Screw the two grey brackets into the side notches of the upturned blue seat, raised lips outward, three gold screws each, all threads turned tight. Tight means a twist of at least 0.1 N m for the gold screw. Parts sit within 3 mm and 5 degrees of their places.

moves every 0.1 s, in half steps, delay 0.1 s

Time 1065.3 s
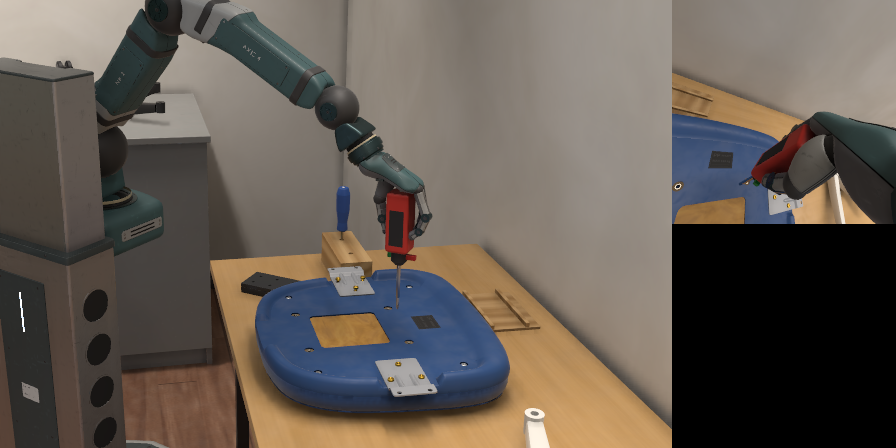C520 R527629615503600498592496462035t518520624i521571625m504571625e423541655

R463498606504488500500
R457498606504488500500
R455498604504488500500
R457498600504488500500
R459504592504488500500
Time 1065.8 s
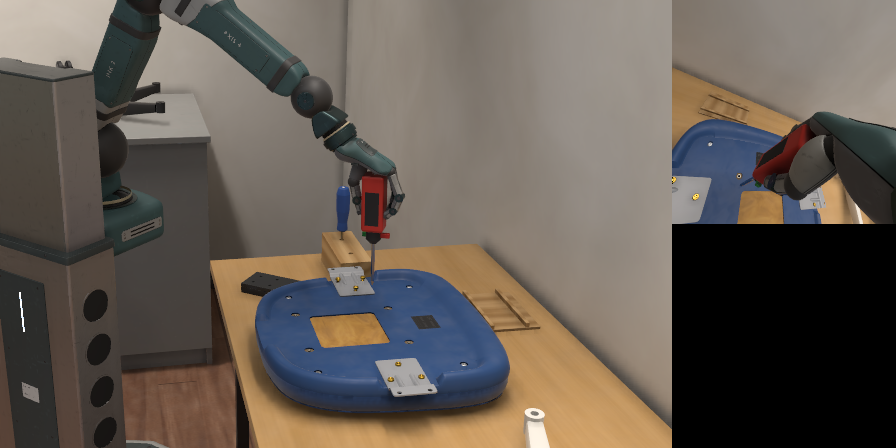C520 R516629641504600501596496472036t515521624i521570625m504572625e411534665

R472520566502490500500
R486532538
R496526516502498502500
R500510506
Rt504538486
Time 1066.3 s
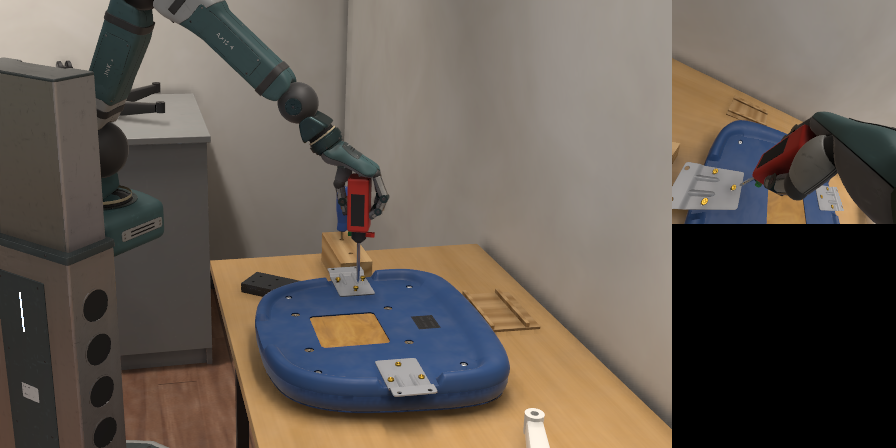C520 R512635651503600502597497476036t515521624i521570625m504572625e410533667

hold
R500498500
R496502506
R494506510500498500500
R494508510
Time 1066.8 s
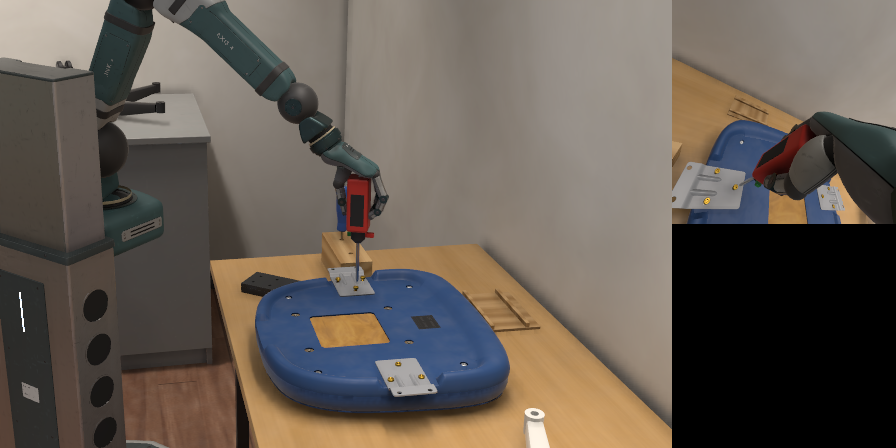C520 R511636652503600502597497477036t515521624i521570625m504572625e410533667

R498506506
R498504502
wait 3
R500496502
hold
R500500502
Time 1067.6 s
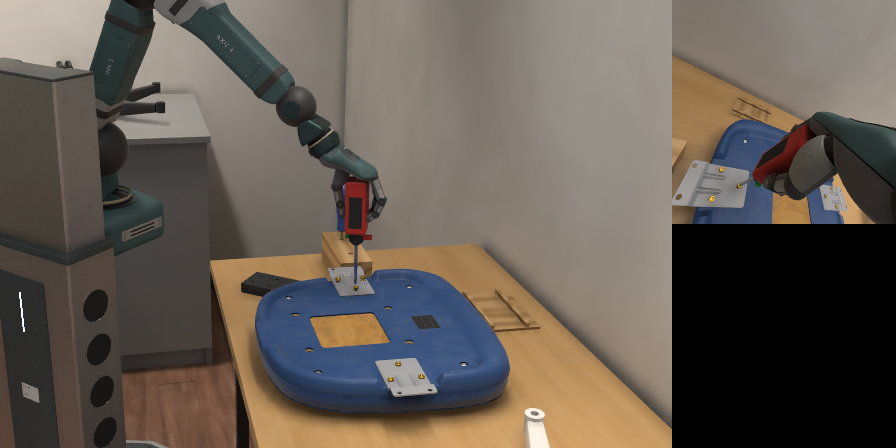C520 R511637653503600503597497477036t515521624i521570625m504572625e410533668

R500502500
R500506500
R500506500
R500506500
hold
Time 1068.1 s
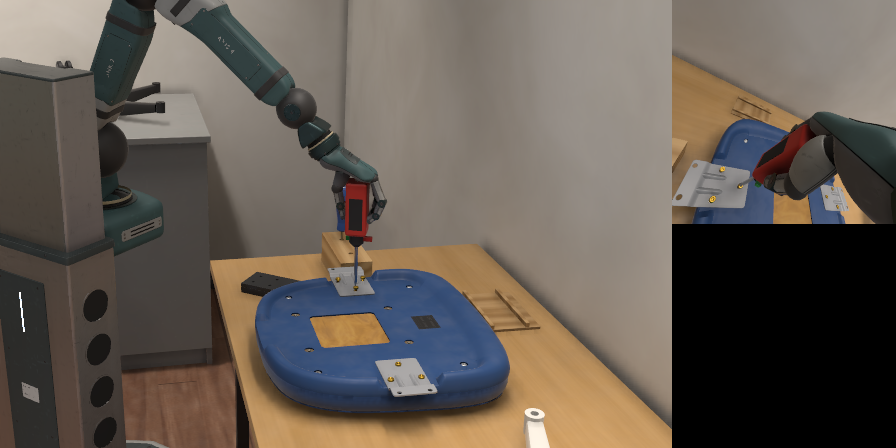C520 R511638653503600503597497477036t515521624i521570625m504572625e411533667

hold
R504488494
R508474490
R508474490
hold
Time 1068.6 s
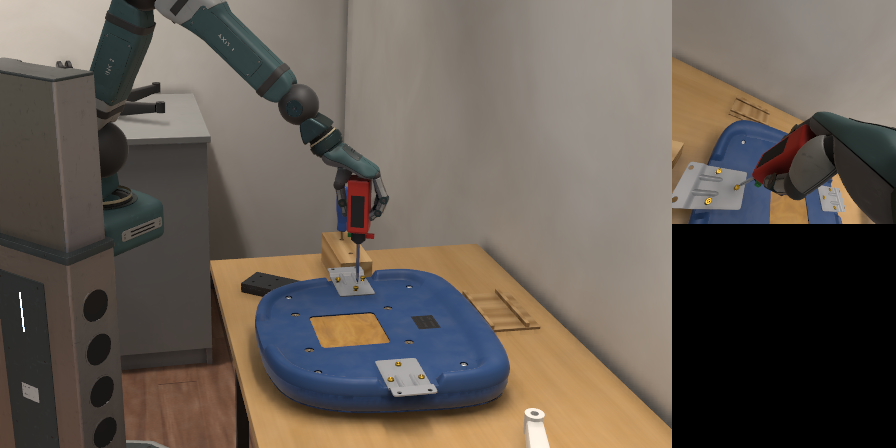C520 R512635651503600502597497477036t515521624i521570625m504572625e410533667

hold
hold
R496502504t505538486
R492506508500498500500
R492510508
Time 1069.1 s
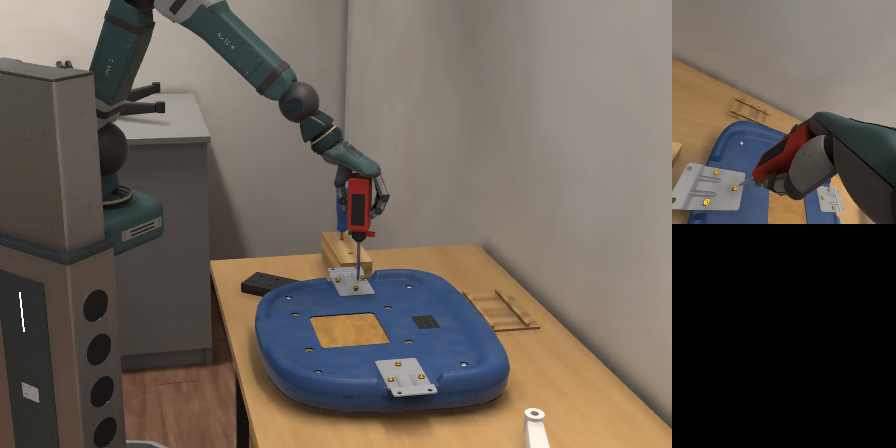C520 R512635652503600502597497477036t516521624i521571625m504572625e410533667

R496508506
hold
hold
hold
R498498500498496500500
R498498500496494500500
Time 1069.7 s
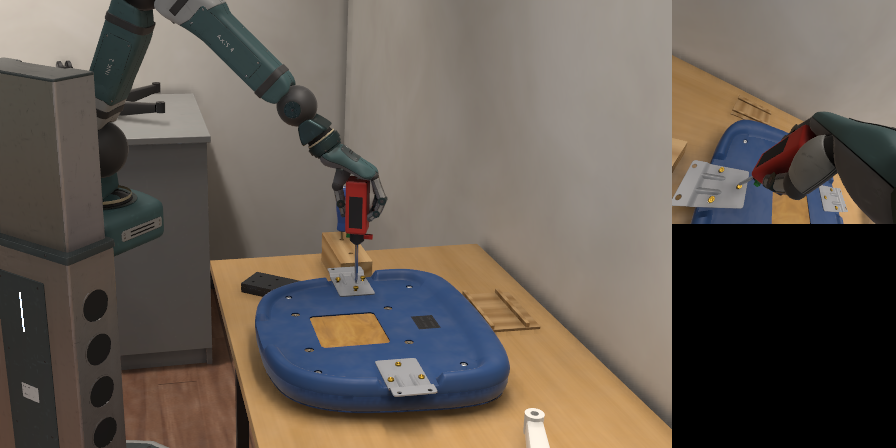C520 R511637653503600502598497478036t517521624i521571625m504572625e410533668

R498498500
hold
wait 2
R500500500
R500502500t502538486m501486495
R500504500
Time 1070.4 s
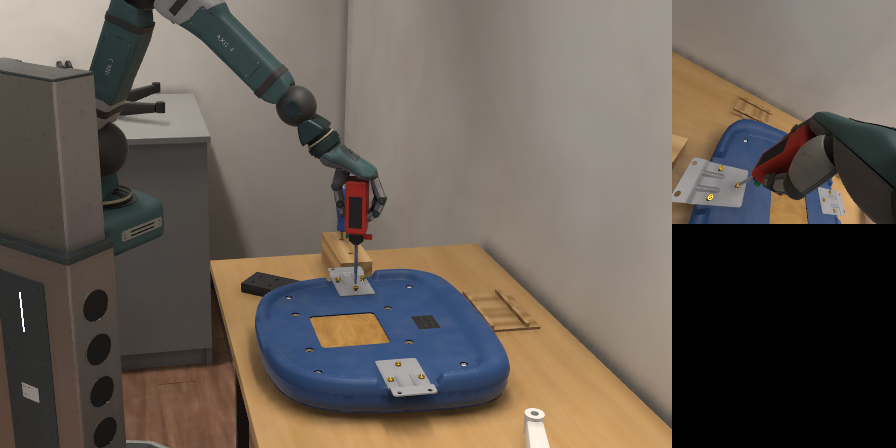C520 R511637652503600500598497480036t516521624i521571625m504572625e410533667

R498506500
R498506500
R500504500
hold
hold
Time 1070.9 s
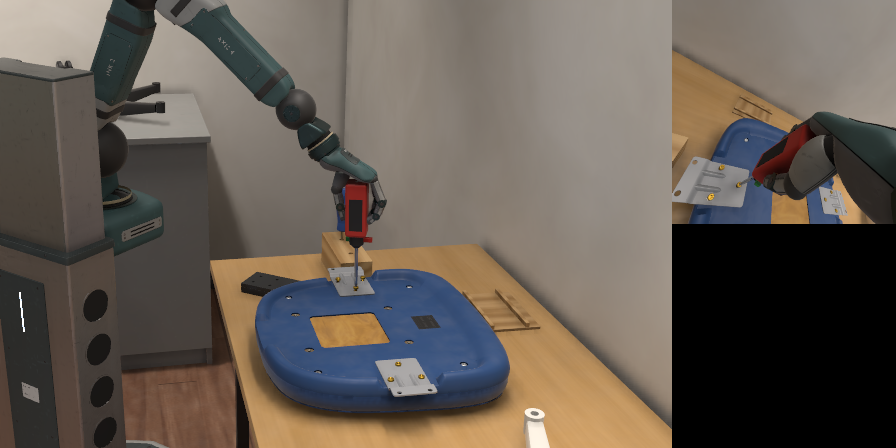C520 R511638652503600500598497480036t516521624i522570625m505572625e411533667

hold
R498506500
R498510498
R498514498502502500500
R500514498
R498512498502502502500
R498510496502502502500
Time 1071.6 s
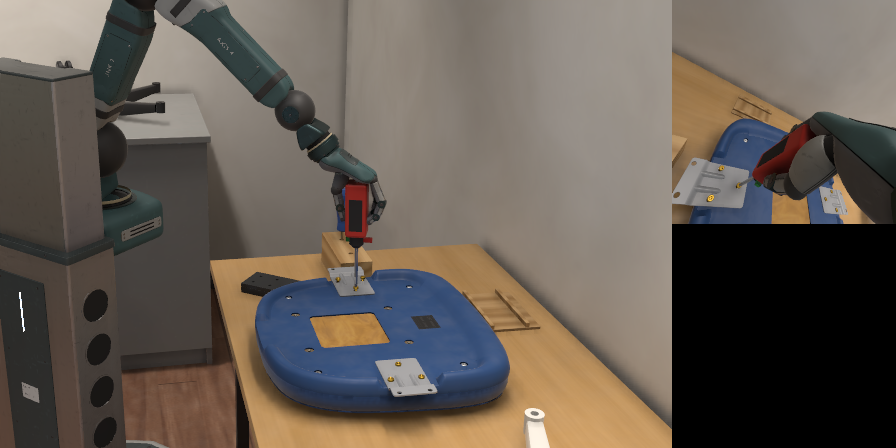C520 R511638652504600501598496479036t515521624i522570625m505572625e411534667

Rt504538486
R498508498502502502500
R498508498502502502500
R498508496502502500500
R498508496502502500500
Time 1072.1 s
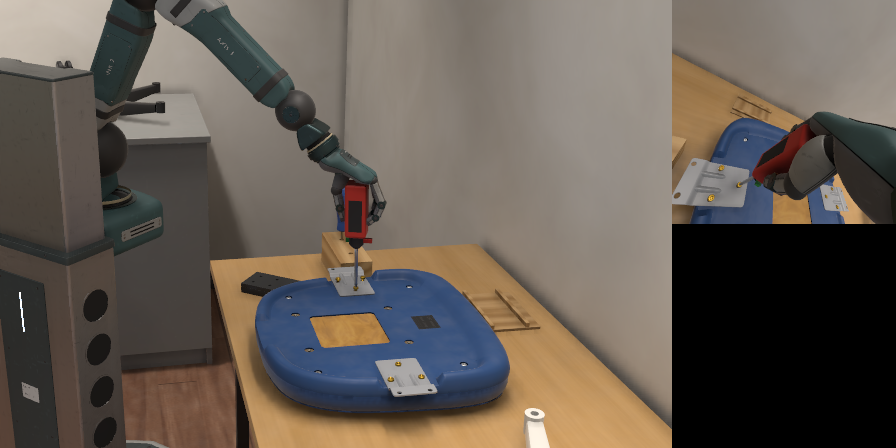C520 R511639652504600502597497477036t516521624i522570625m505572625e411534667

R498508498502502502500
R500508498502502502500
hold
R498508498502502500500
R498508496502504500500
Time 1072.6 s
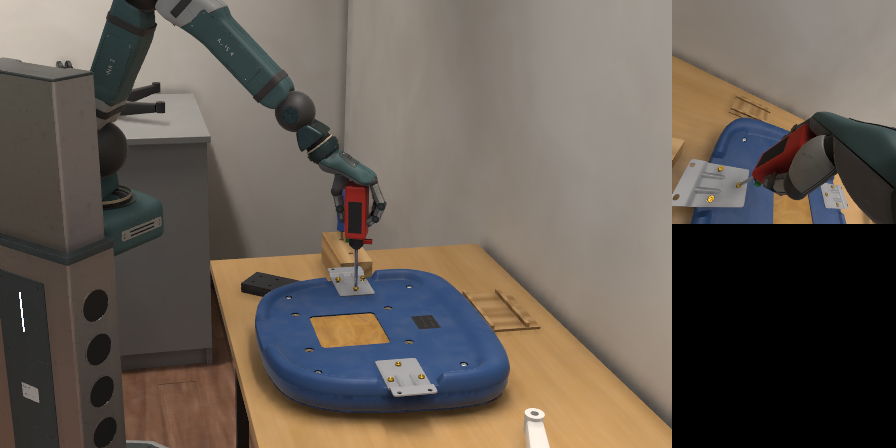C520 R511639651504600503597497476036t516521624i522570625m505572625e411534667

hold
R498508498502502502500
R498508498
R498508498502502500500
R498510498
